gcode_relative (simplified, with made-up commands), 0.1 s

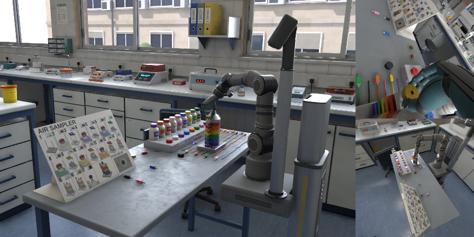R 389 -118 196, -1 0 -100, 77 64 -1, 21, tips 11 21 104, 18 56 105, 3 55 105. Base. Camera -364 1462 606, 50 -83 -24, -86 -52 1

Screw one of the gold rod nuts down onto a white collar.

G91 G1 X0.0 Y0.0 Z0.0 A-0.1 B-0.1 C-12.0 S6.4
